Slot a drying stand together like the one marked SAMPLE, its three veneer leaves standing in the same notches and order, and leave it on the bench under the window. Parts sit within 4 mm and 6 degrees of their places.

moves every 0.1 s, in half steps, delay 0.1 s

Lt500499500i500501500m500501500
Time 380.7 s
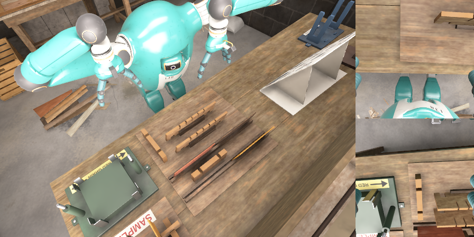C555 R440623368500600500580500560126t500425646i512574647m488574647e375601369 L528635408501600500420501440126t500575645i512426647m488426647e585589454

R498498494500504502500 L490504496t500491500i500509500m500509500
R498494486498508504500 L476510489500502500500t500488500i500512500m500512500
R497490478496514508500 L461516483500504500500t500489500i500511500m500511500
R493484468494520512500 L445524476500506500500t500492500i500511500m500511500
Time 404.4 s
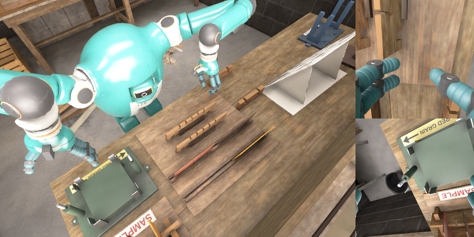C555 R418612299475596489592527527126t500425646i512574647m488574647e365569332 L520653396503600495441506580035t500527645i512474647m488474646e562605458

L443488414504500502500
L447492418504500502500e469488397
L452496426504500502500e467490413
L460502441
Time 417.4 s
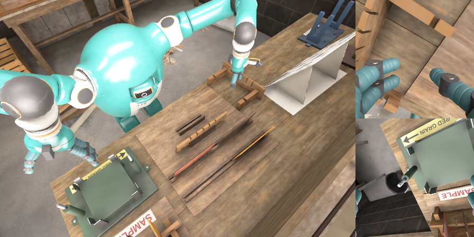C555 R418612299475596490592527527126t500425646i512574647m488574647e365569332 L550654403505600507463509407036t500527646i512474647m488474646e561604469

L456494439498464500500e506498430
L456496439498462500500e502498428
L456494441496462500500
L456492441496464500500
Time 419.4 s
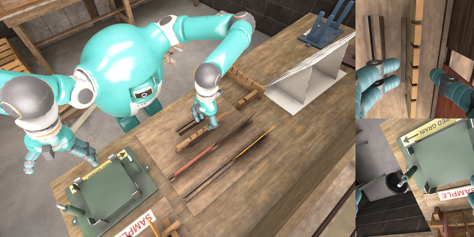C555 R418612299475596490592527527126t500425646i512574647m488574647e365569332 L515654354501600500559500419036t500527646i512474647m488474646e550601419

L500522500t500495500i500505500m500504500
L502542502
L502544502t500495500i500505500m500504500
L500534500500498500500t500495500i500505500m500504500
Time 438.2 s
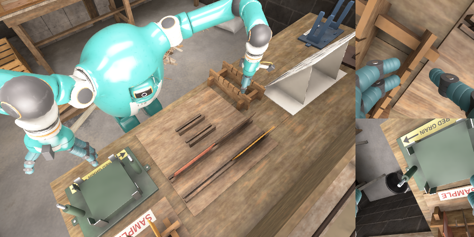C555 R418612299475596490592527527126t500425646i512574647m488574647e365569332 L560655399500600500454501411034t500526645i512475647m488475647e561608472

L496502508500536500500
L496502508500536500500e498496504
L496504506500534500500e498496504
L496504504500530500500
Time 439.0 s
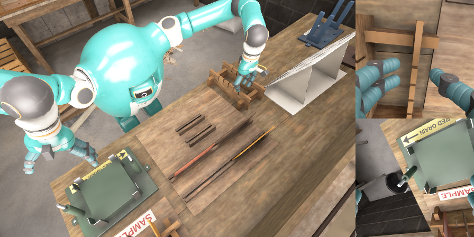C555 R418612299475596490592527527126t500425646i512574647m488574647e365569332 L559657401501600500421501438034t500526645i512475647m488475647e561608474

L500506500500506500500
L500502500
hold
hold
L500518500t500496501i500505500m500506500
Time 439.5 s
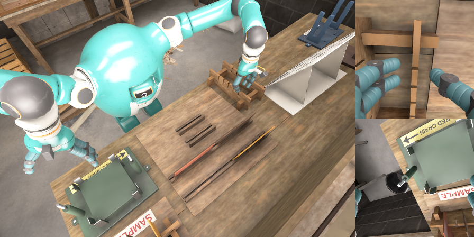C555 R418612299475596490592527527126t500425646i512574647m488574647e365569332 L559658401501600500419501441034t500526645i512475647m488475647e561608474

L500534498
L500538498t500495500i500505500m500506500
L500532500t500494500i500505500m500506500
L500524500t500494500i500505500m500506500
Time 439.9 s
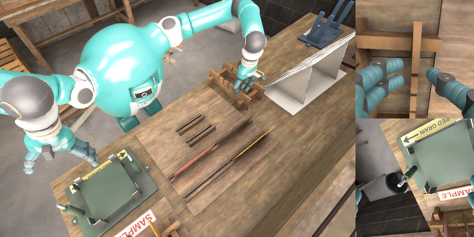C555 R418612299475596490592527527126t500425646i512574647m488574647e365569332 L559663401500600501420501441026t500522646i512479647m488480647e561610474

L500518500t500494500i500505500m500506500
L498512500t500494500i500505500m500506500
L500506500t500494500i500505500m500506500
L500502500t500494500i500505500m500506500
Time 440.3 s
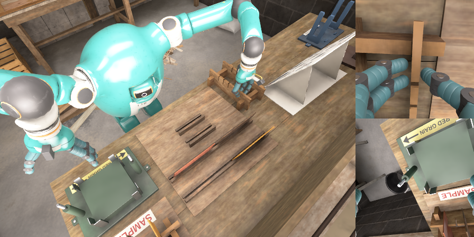C555 R418612299475596490592527527126t500425646i512574647m488574647e365569332 L559668401500600501420501441010t500514646i512485647m488488647e562612474

Lt500497500i500505500m500502500
Lt500500499i500505500m500501499
Lt500494498i500503499m500506498
Lt500485494i500509496m500513495
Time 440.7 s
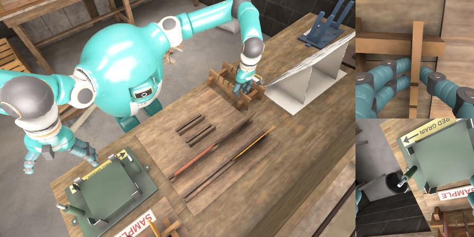C555 R418612299475596490592527527126t500425646i512574647m488574647e365569332 L559668401501600501420501441004t500511646i512490647m488490647e562612474

Lt500478489i500514493m500518492
Lt500476487i500517492m500520491
L500504500
L502506500
L502508500
L502510498
L502512498
L504512496
hold
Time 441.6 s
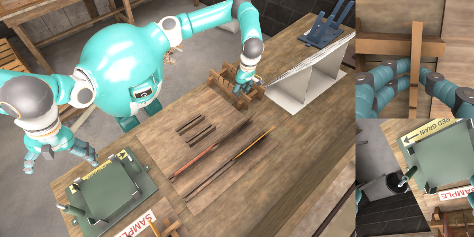C555 R418612299475596489592527527126t500425646i512574647m488574647e365569332 L559668400501600500420501441003t500510645i512490647m488490647e562612474

hold
L504514496
L504516496
L506518496
L506518494
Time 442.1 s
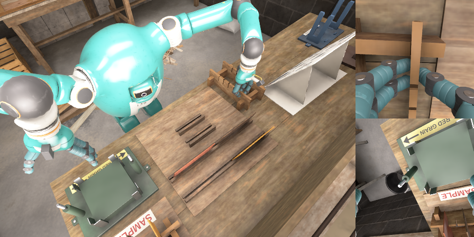C555 R418612299475596489592527527126t500425646i512574647m488574647e365569332 L559668400501600500420501441003t500510645i512490646m488490647e562612474

L506518494
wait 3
L504510498t500479489i500517492
L504506498
L504502498
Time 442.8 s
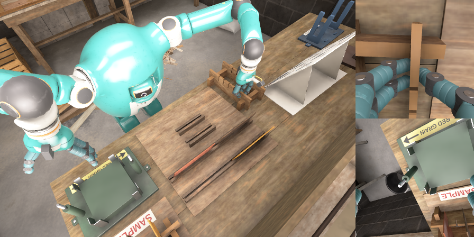C555 R418612299475596490592527527126t500425646i512574647m488574647e365569332 L559669400501600500420501441003t500510645i512490647m488490647e562612474

L502498498
L502496498
L500494500
L500494500
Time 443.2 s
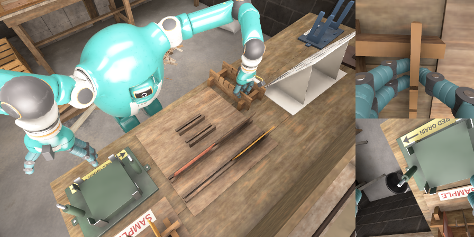C555 R418612299475596490592527527126t500425646i512574647m488574647e365569332 L560668400501600501420501441003t500510645i512490647m488490647e562612473

hold
hold
hold
L500502500t500489495i500509496m500510496
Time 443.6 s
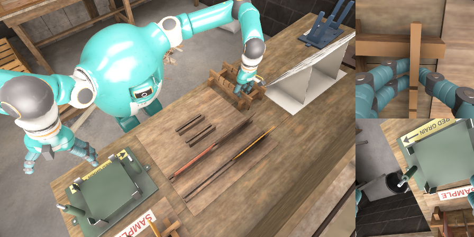C555 R418612299475596489592527527126t500425646i512574647m488574647e365569332 L560668400501600500420501441003t500510645i512490647m488490647e562612473

L500506500t500501500i500501500m500501500
Lt500501500i500499500m500499500
L498502502t500502500i500497500m500497500
L496498504t500503500i500496500m500496500
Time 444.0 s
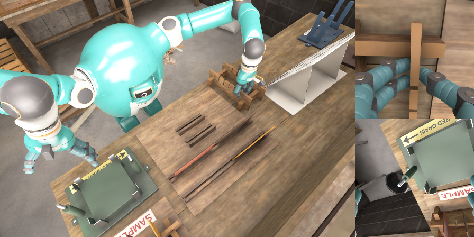C555 R418612299475596490592527527126t500425646i512574647m488574647e365569332 L560668400501600500420501441007t500512646i512488647m488488648e562612474

L496492504t500508499i500492499m500491499
L496484506t500515500i500485500m500485499e496486504
L496480506t500521500i500479500m500480499
L496476506t500525500i500475500m500477500
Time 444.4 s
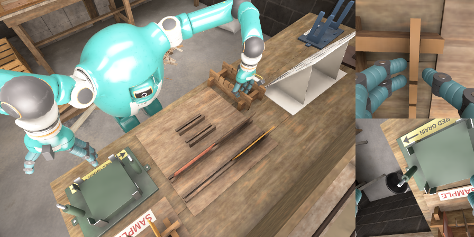C555 R418612299475596490592527527126t500425646i512574647m488574647e365569332 L559667401501600501420501441023t500520645i512480646m488480647e562611474

L496474504m500481500
L498472504
L498470504t500504500
L504472506500498500500
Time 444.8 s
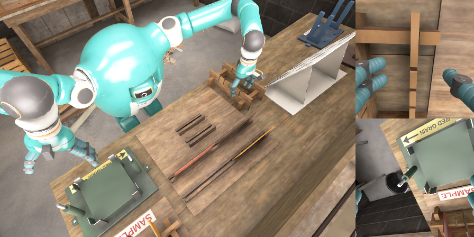C555 R418612299475596490592527527126t500425646i512574647m488574647e365569332 L558660402501600500420501441071t500544645i512456647m488456647e561608475

L510476510
L514484514
L517492517
L519498517
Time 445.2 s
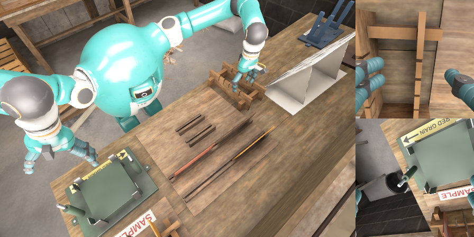C555 R418612299475596490592527527126t500425646i512574647m488574647e365569332 L560656404501600500420501440072t500545646i512456646m488455647e560607478

L520500515
L520502513500498500500
L518502513
L514504510
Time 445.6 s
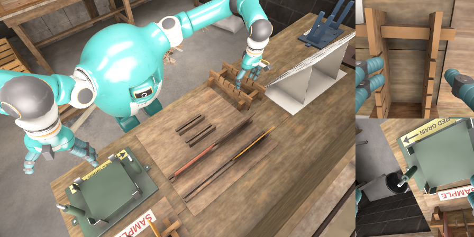C555 R418612299475596490592527527126t500425646i512574647m488574647e365569332 L564656407500600500421500439072t500545646i512456646m488455647e559607481

L510506508
L506508506
L504508502
L502506500
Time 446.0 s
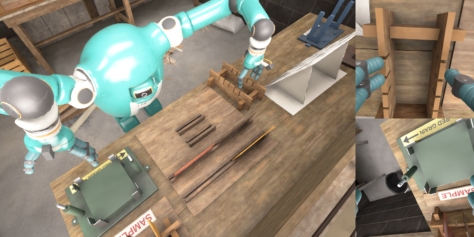C555 R418612299475596490592527527126t500425646i512574647m488574647e365569332 L566657409500600500421501439072t500545646i512456646m488455647e559607482

L500504500
hold
hold
hold
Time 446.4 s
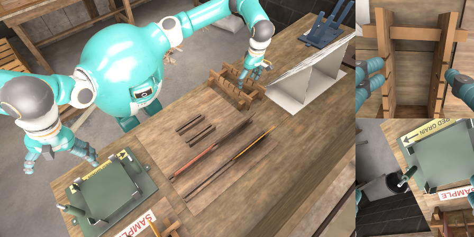C555 R418612299475596490592527527126t500425646i512574647m488574647e365569332 L566658409500600500421501439072t500545646i512456646m488455647e559607482

L500506502
L500512504
L500514502
L500514502
L500512500
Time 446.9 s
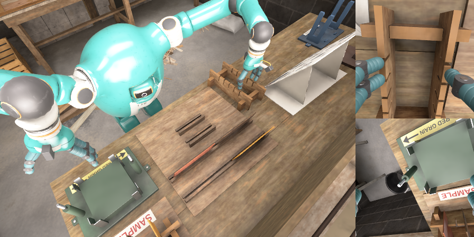C555 R418612299475596490592527527126t500425646i512574647m488574647e365569332 L566660409500600500421501439072t500545646i512456646m488455647e559608483

L500508500
L500508498
L502508498
L502510498
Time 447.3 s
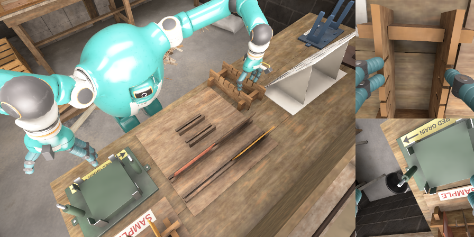C555 R418612299475596490592527527126t500425646i512574647m488574647e365569332 L566661409501600500421501439073t500545646i512456646m488455647e559608483

L502512498m500501500
L502514498
L502516498t500501500
L502516498
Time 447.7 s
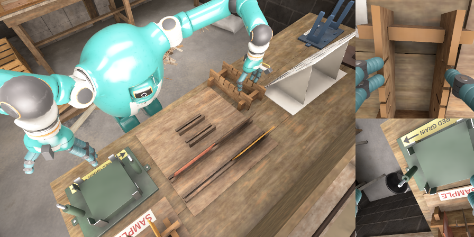C555 R418612299475596490592527527126t500425646i512574647m488574647e365569332 L567662409501600501421502439073t500546646i512455646m488455646e559609482

L502516498500500502500
hold
Li500500501
Lm500501501
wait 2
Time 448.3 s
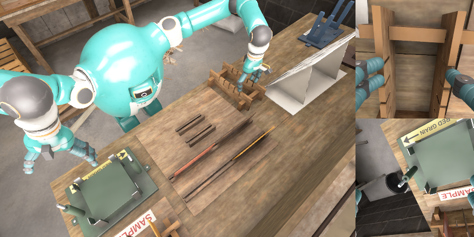C555 R418612299475596490592527527126t500425646i512574647m488574647e365569332 L567662409502600501421503439073t500546645i512456646m488455646e559609482

L500508500
L500502500
L500490500t500499500m500501501
L500478500m500501501
L498466500
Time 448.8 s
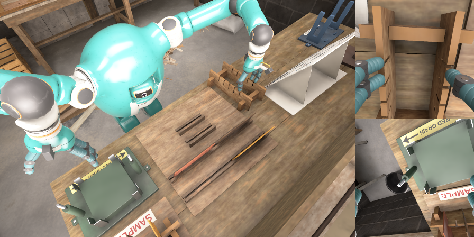C555 R418612299475596490592527527126t500425646i512574647m488574647e365569332 L567660409501600501421501439073t500546646i512455647m488456647e559608482

L498466500m500500499
L500478500
hold
Lm500499500
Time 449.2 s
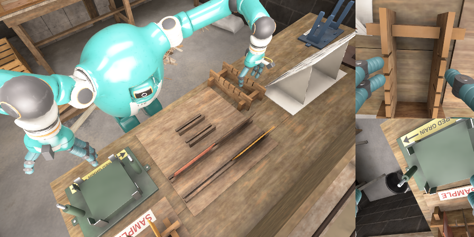C555 R418612299475596490592527527126t500425646i512574647m488574647e365569332 L566655409501600501421501439072t500545646i512456647m488456646e559607482

hold
L500500498500498500500t500496500i500504500m500505500
L498498486500492500500t500488500i500511500m500512500
L497496474500484500500t500488500i500511500m500512500e507496472
L497496460500476500500t500488500i500512500m500512500
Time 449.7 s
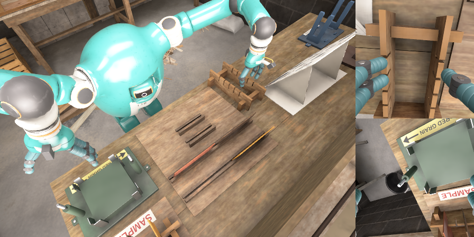C555 R418612299475596490592527527126t500425646i512574647m488574647e365569332 L566654406500600501425501434055t500536646i512464647m488465647e560607479

L496492452500470500500t500488500i500513500m500512500
L494492444500466500500t500497499i500503499m500502499
L496490440500464500500t500490497i500508498m500508498
L496492438500462500500t500498500i500502500m500501500
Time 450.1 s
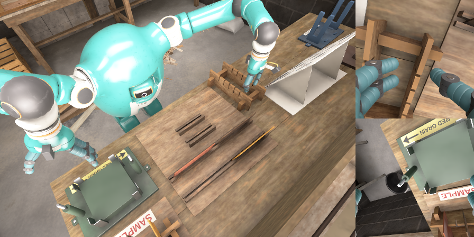C555 R418612299475596490592527527126t500425646i512574647m488574647e365569332 L565652395500600501443501418036t500526645i512473646m488473646e562607467

L494490436500462500500t500491498i500508498m500507499
L494490436500462500500t500501501i500502500m500501501
L494490438500462498500t500496500i500504500m500503500
L494492438500462498500t500491498i500507499m500507499
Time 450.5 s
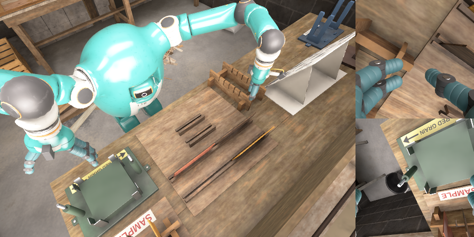C555 R418612299475596489592527527126t500425646i512574647m488574647e365569332 L564650381500600501469501405027t500522644i512478646m488477646e562607453

L494490438498462500500t500502501i500499501m500500501
L494490436498462500500
L496490438500462498500t500507502m500496501
L494490438500462498500e482486437
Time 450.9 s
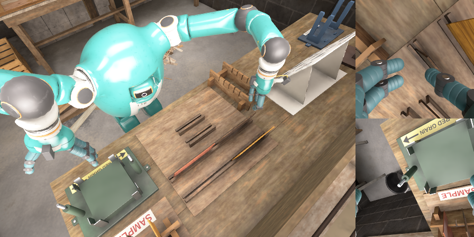C555 R418612299475596489592527527126t500425646i512574647m488574647e365569332 L563648369500600501493501400026t500522645i512479646m488478647e561607442

L494490436498462500500
L494490436498462500500
L496490438500462498500
L496492438500462498500
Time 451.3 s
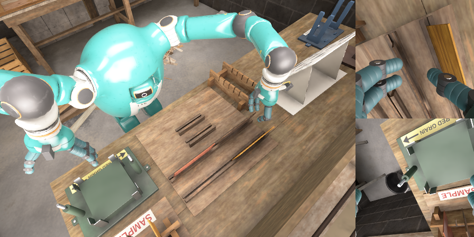C555 R418612299475596489592527527126t500425646i512574647m488574647e365569332 L562646353501600501526501403029t500524645i512478647m488477647e555604425

L494494438498464500500
L494498440498466500500
L496500446500468498500
L497504456500472498500
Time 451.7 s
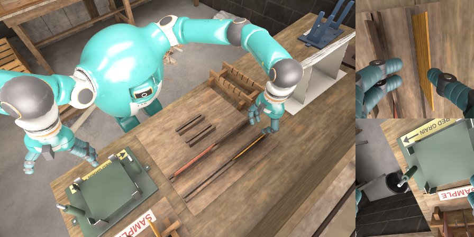C555 R418612299475596489592527527126t500425646i512574647m488574647e365569332 L561645340501600501550500413029t500524645i512478647m488477647e546604411

L497510468498478498500
L499516482498486500500
L500520492
L502514498
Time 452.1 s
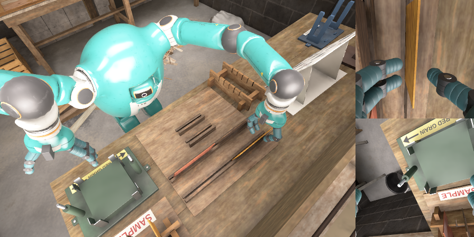C555 R418612299475596490592527527126t500425646i512574647m488574647e365569332 L560648336501600500560500420029t500524645i512478647m488477647e543605406

hold
hold
L498522502t500496500i500504500m500504500
L496544502t500495500i500505500m500505500
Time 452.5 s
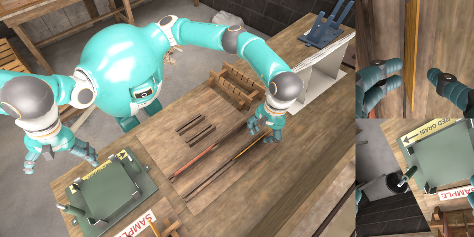C555 R418612299475596490592527527126t500425646i512574647m488574647e365569332 L560650336501600500559500420028t500523646i512478647m488478647e544606407

L498546502t500495500i500505500m500505500
L500534500t500495500i500505500m500505500
L500526500t500495500i500505500m500505500
L500520500t500495500i500505500m500505500
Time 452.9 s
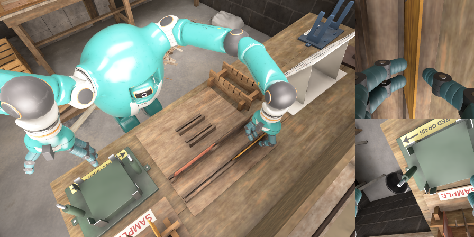C555 R418612299475596490592527527126t500425646i512574647m488574647e365569332 L560658336501600500559500420015t500516646i512484647m488484647e546611408

L500512500t500495500i500505500m500505500
L500506500t500495500i500505500m500505500
Lt500495500i500505500m500505500
Lt500495500i500505500m500505500
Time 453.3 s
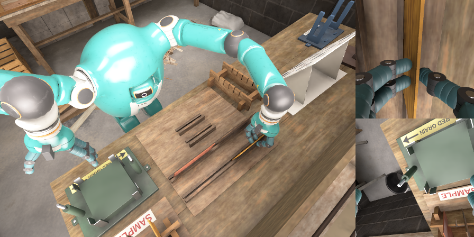C555 R418612299475596490592527527126t500425646i512574647m488574647e365569332 L560660336501600500559500420003t500510646i512490647m488489647e546611408

Lt500495500i500501500m500505500
Lt500496498i500504498m500503498
Lt500489494i500510495m500509495
Lt500481489i500517492m500515492
L500496500t500480488i500517492m500517492
L500478500i500517492
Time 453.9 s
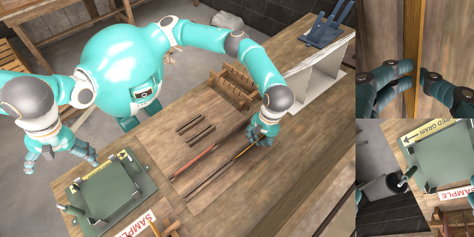C555 R418612299475596490592527527126t500425646i512574647m488574647e365569332 L560660336501600500559500420000t500507645i512492646m488492646e546611408

L500454498
L500430500
L498418508502500500500
L495412528
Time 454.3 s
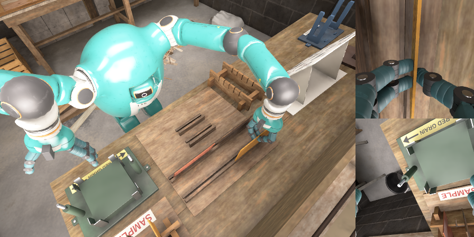C555 R418612299475596490592527527126t500425646i512574647m488574647e365569332 L560649336501600500559500420000t500506644i512492646m488492646e543605407

L492414552502500502500
L492428576e536458573
L491450594502498502500e541452595
L489470604504498502500e537454605
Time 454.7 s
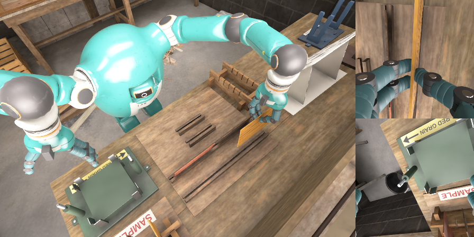C555 R418612299475596490592527527126t500425646i512574647m488574647e365569332 L559633346500600501559501420000t500506644i512492646m488492646e547597416

L487482608504500504500
L485486610
L487486608504500504500
L487486608
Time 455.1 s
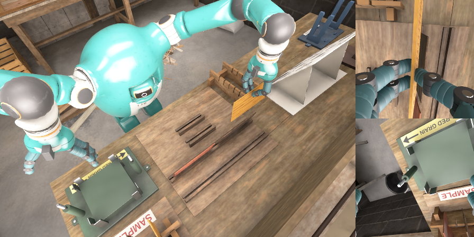C555 R418612299475596490592527527126t500425646i512574647m488574647e365569332 L555628372499600503560503420000t500506644i512492646m488492646e556591444

L487486610504498502500
L487486610
L487486608502500502500
L489486608504500504500t500483491i500517492m500517492
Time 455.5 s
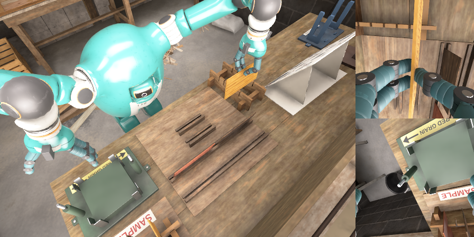C555 R418612299475596490592527527126t500425646i512574647m488574647e365569332 L552625396498600504560505420000t500506644i512492646m488492646e557591466

L489488608
L487496608504500502500
L487510606504500502500
L491532590
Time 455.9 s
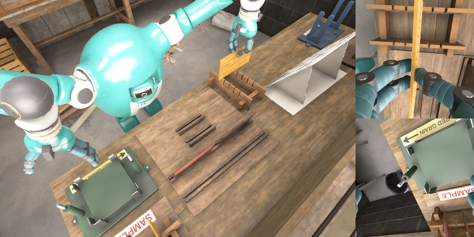C555 R418612299475596490592527527126t500425646i512574647m488574647e365569332 L549624419497600506560507421000t500506644i512492646m488492646e553594487

L494550570502498502500
L497558542
L497556520502500502500
L500544506
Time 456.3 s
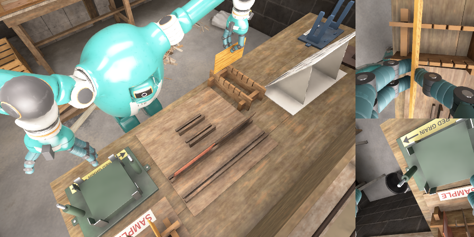C555 R418612299475596490592527527126t500425646i512574647m488574647e365569332 L548635432496600507561508421000t500506644i512492646m488492646e548598499

L500530502
L500516500
hold
hold
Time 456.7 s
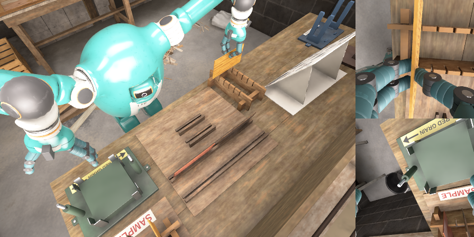C555 R418612299475596490592527527126t500425646i512574647m488574647e365569332 L548640433495600508561509421000t500506644i512492646m488492646e548599500

hold
L502502500
L504506500502500500500
L504510502504500500500
L502510500
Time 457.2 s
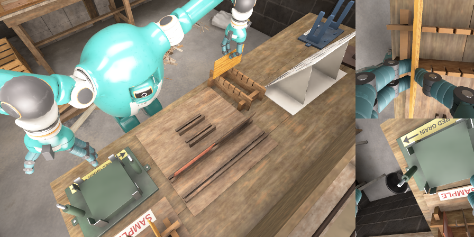C555 R418612299475596490592527527126t500425646i512574647m488574647e365569332 L548641433495599509561510421000t500506644i512492646m488492646e548599500

L500510500
L500512500
L500512500
L500512500
